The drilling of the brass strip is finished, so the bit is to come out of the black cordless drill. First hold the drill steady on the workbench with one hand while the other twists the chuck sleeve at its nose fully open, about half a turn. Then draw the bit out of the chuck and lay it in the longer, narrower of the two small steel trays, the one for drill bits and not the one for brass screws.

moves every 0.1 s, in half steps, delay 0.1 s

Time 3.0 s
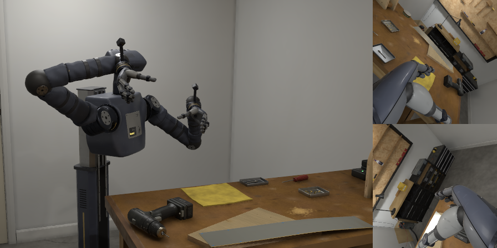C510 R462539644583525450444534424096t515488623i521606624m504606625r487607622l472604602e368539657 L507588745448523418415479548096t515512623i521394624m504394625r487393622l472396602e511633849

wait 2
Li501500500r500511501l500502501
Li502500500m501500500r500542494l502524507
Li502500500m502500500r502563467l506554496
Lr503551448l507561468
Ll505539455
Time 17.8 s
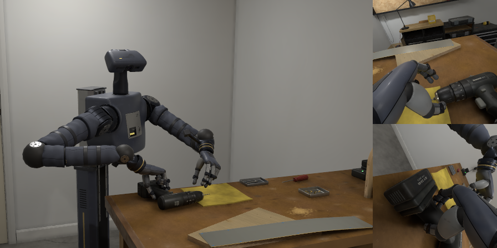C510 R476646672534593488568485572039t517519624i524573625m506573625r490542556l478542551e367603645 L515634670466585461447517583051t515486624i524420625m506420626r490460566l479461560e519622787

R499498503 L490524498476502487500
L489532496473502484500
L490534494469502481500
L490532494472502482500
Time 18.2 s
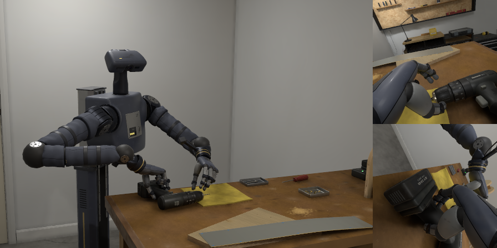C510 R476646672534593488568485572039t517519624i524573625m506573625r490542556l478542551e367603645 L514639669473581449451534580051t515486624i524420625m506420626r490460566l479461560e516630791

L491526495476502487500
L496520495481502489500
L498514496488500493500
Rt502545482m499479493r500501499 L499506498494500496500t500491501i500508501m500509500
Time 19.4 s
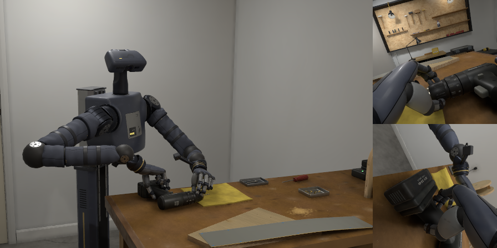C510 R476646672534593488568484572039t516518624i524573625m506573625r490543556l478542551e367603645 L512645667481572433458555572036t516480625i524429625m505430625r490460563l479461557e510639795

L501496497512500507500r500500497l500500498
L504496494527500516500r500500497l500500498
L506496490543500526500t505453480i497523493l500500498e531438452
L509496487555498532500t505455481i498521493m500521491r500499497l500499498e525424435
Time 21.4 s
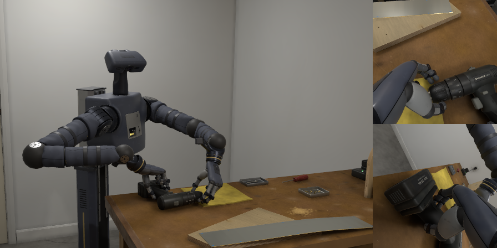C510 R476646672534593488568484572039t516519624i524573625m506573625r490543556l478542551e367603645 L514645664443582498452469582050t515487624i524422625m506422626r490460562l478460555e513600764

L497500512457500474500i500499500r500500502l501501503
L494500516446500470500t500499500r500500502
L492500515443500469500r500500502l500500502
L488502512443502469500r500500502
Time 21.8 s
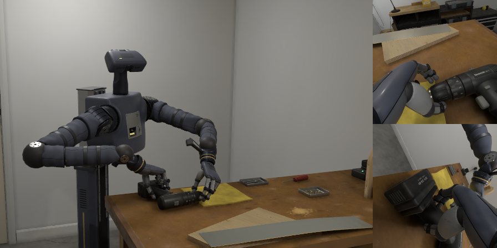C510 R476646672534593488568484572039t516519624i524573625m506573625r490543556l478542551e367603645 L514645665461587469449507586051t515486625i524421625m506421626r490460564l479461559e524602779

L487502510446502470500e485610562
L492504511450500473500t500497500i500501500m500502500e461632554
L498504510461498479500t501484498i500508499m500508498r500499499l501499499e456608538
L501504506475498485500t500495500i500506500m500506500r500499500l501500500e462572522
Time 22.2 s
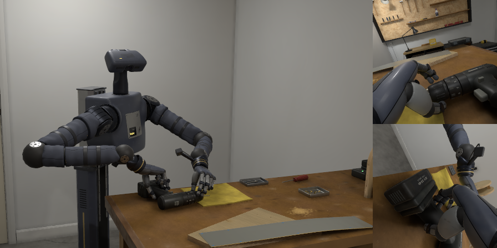C510 R476646672534593488568484572039t516519624i524573625m506573625r490543556l478542551e367603645 L512645666478576439456548576048t515484624i524421625m506422625r490460566l478461560e522621793

Lt500501500i500511500m500511500
Lt500489498i500503500m500504499l500500499
L502502499500500500500t502470492i499510498m500510496r500500497l500500498
Lt504454482i498516495m499515493l500500497
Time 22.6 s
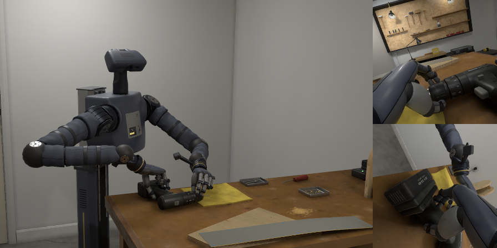C510 R476646672534593488568484572039t516519624i524573625m506573625r490543556l478542551e367602645 L512645667481572433458556572039t516482624i524428625m506429625r490459566l479461559e517630796

Lt504455482i498518494m499517493r500500497
L504498498503500501500t504455481i497522493m499521492r500500497l501499497
L505498496512500507500
L506496493525500515500r500500497l501499498
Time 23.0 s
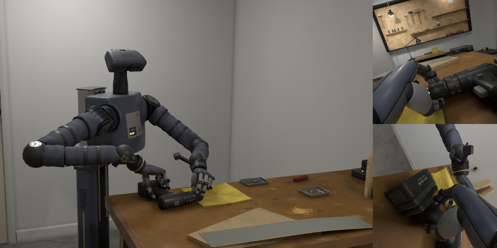C510 R476646672534593488568484572039t516519624i524573625m506573625r490543556l478542551e367602645 L512645667480573434458554573036t515479624i523428625m506428625r490459561l479460555e518630796

L506496490542498524500r500499497l500500498e537406456
L509496487554498530500e529388440
L511498486559500532500r500499497l500500498e510396431
L514500487560500534500
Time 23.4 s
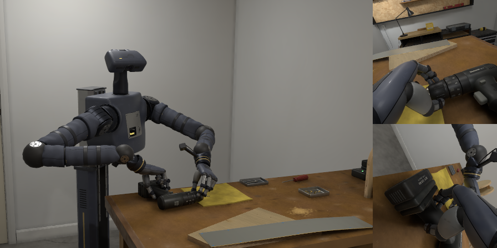C510 R476646672534593488568484572039t516519624i524573625m506573625r490543556l478542551e367603645 L513645666466585459450521584036t515479624i523428625m506429625r490459558l479460553e524612788

L512502488560498534500e467434407
L510500489554498530500r500499499l500499499e454446407
L508500489540500523500e450466422
L506500495525500515500t503471491i499513497m500512496
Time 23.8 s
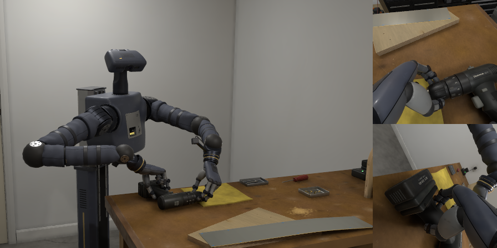C510 R476646672534593488568484572039t516519624i524573625m506574625r490543556l478542551e367602645 L513645665446584494451474583036t515480624i523429625m506429625r490458557l479459552e519598770

Lt500495500i500502500m500502500r500501500l500501501
Lt500501500i500499500m500499500
L503500501502500499500t500502500i500497500m500497500
Lt500502499i500496500m500496500
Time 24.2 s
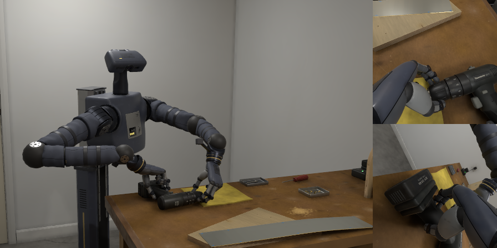C510 R476646672534593488568484572039t516519624i524573625m506574625r490543556l478542551e367603645 L514645664442581500452466581040t515483625i523428625m506428625r490459557l478460552e514595764

Rt500545482m500479492 Lt500504499i500495500m500495500r500500502l501500501
Lt500502499i500498500m500497500l501501502
L498498501i500499500r500501506l501501505
L498498501497500499500t500500501i500498500m500498500r500501504
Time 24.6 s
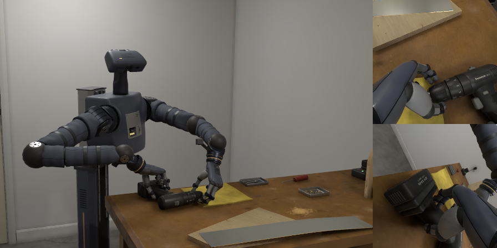C510 R476646672534593488568484572039t515519624i524573625m506574625r490543556l478542551e367603645 L514645664442582500452466581049t515487624i523423625m506423625r490459559l479461554e513595763

L499498503488500493500
L499498507475498485500t500499501r500500502l500500502
L496498511458498476500m500499500l500500502
L493498514449500471500t500498500r500500502
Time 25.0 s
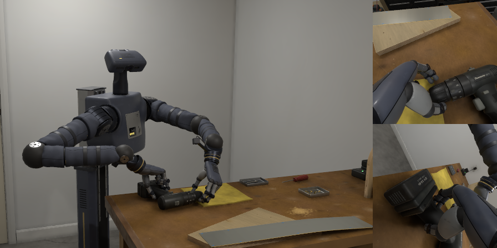C510 R476646672534593488568484572039t515519624i524573625m506574625r490543556l478542551e367603645 L514645664449585489449481584051t515488625i523421625m506421625r491460563l479461558e518596769

L492500515446500470500t500497500r500500502l500500501
L491502513449502471500l500500501e521550568
L489504510450502473500e499596563
L493502508450500473500t500497499i500501500m500501500e474632557
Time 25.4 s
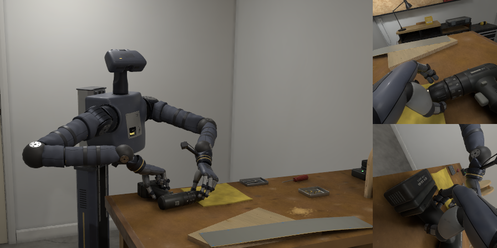C510 R476646672534593488568484572039t515519624i524573625m506574625r490543556l478542551e367603645 L513645666468584456451525584050t515486625i523421625m506421625r491460565l479461559e526602786

L497504508458500476500t500493499i500503500m500503500e462622547
L500504509467498482500t501479496i500510499m500510498r499500498l500499498
L502504504481498489500t502468491i499516497m499515496r500500497l501500497
L504502500t504458484i498520495m499518494r500500497l501499497
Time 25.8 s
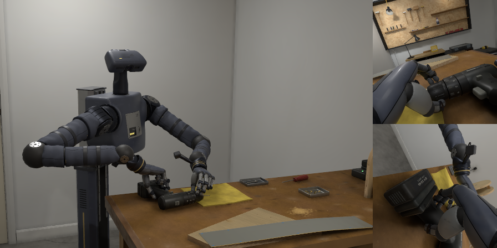C510 R476646672534593488568484572039t515519624i524573625m506574625r490543556l478542551e367603645 L512645667480573434458554573038t516479624i523427625m506426624r490460564l478461559e520626795

Rt502545482 L505500497497498499500t504460484m499517494r500500497l501499497
Lt504458483i498522494m500521493r500500497
L505498497506500504500r500500497l500500498
L506498495518500509500t504458482r500500497l500500498
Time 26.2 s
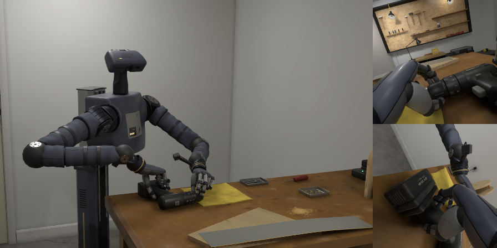C510 R476646672534593488568484572039t515519624i524573625m506574625r490543556l478542551e367603645 L512645667481572433458556572035t516478624i523428625m506427624r490460561l479460555e518629796

L507498492534498520500l500500498e533420467
L510498489549498528500e532394450
L512498488557498531500t504456481r500499498l500499498e518392434
L514500487559498532500e497408424
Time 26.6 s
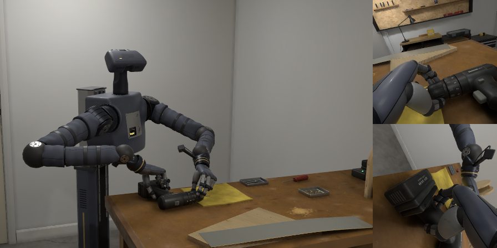C510 R476646672534593488568484571039t515519624i524573625m506574625r490543556l478542551e367603645 L512645666468583454451528583035t516479624i524429625m507428624r490460558l479460553e524614790

L514500487562500533500e474436413
L513502485560500534500i498519495m499519493r499499499l500499499
L510502489549500528500
L507502492535500519500t503459485i498517496m499516494
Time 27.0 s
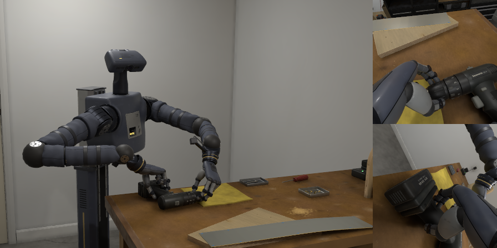C510 R476646672534593488568484571039t515519624i524573625m506574625r490543556l478542551e367602645 L513645665447584490450479584035t516480624i524430625m507429624r490458556l478458551e520599773

L505500496520500510500t501480495i498508498m499508497
L504500498t500501500i499500500m501500500r501501500l500501500
Lt500502500i500498500m500498500
Lt500502500i500496500m500497500
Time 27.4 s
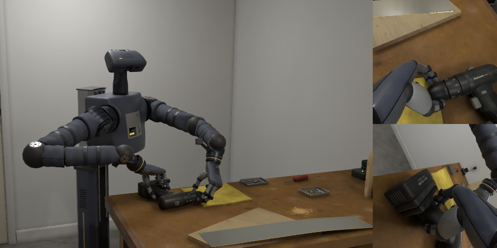C510 R476646672534593488568484571039t515519624i524573625m506574625r490543556l478542551e367603645 L513645664442581500452466581039t516483625i524429625m507429625r490459556l478459551e513596763

Lt500501499i500495500m500496500
Lt499504499i500495500m500495500r500501502l501501503
Lt499501499i500498500m500497500r499499505
Lt499499500i500499500r499501505l501502504
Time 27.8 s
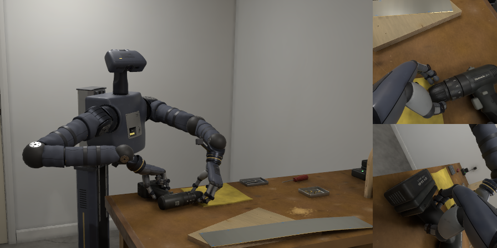C510 R476646672534593488568484572039t515519624i524573625m506574625r490543556l478542551e367603645 L514645664442582500452466581048t516487624i524424625m507423625r491460557l478460553e513596763

Lt500497500l500501505
Rt503545482 Lt500497501m500500501r500499504
Lt500496501r500499504
Li500499500l501500502
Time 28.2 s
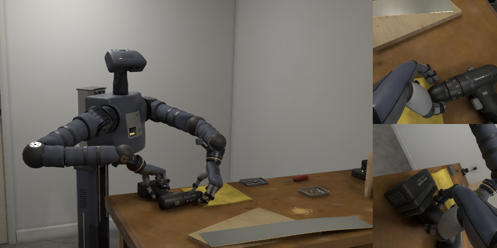C510 R476646672534593488568484572039t515519624i524573625m507574625r490543556l478542551e367603645 L514645664442581500452466581048t515486624i524424625m507423625r490460563l478461558e513596763

Lt500498500i500497500m500498500
L499500503494500496500r500501501
L498500505484500490500
L499500507469498481500
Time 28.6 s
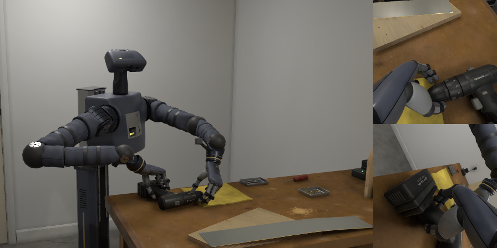C510 R476646672534593488568484572039t515519624i524573625m507574625r490543556l478542551e367603645 L514645664444583498452470582050t515486625i524421625m507421625r490460566l479461559e514596764

L496498511452498474500
L493500514445500468500
L492504515443500467500t498496499e531544580
L490504511443502469500e509578571
